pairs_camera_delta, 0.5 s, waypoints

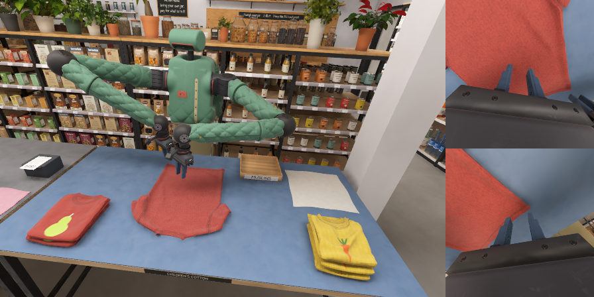R -313 46 1197, 6 84 54, -74 -33 58, 33. L -199 119 994, -15 87 48, -72 -42 55, 30. Base. Camera 711, 5 -87 -49

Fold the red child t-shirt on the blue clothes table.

R: position x=-1 y=+22 z=+0 rotation rx=-3.3 ry=-30.3 rz=-12.7 grip=+3 | L: position x=-176 y=+63 z=-72 rotation rx=+4.1 ry=-26.8 rz=-20.5 | base forward=+0 left=+0 turn_left=+0.0
